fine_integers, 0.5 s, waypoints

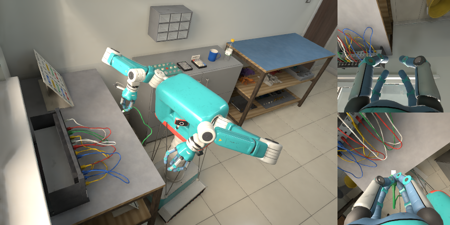R 382 -170 268, 23 -10 -97, -96 13 -24, 2, tips 0 0 121, 6 0 124, 0 15 123, -15 0 123. L 474 294 324, 54 -21 -82, -31 85 -42, 36, tips 0 25 123, 25 0 123, 0 -25 123, -25 0 123. Base. Camera 992 663 1164, -58 -49 -66, -73 67 14
38192,-16972,26757,-19757,22680,-3451,209,0,-48,12073,599,0,12403,0,1501,12267,-1512,0,12271,47436,29363,32406,-5767,25314,-4596,3593,0,2477,12319,2456,0,12331,0,-2455,12315,-2477,0,12319,0,0,0

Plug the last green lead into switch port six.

39616,-15914,35972,-23410,17097,-7464,0,0,1653,10773,-2601,0,9703,0,-1398,10217,1388,0,10221,47426,29348,32445,-5761,25312,-4599,3546,0,2479,12315,2465,0,12326,0,-2464,12311,-2495,0,12316,0,0,1
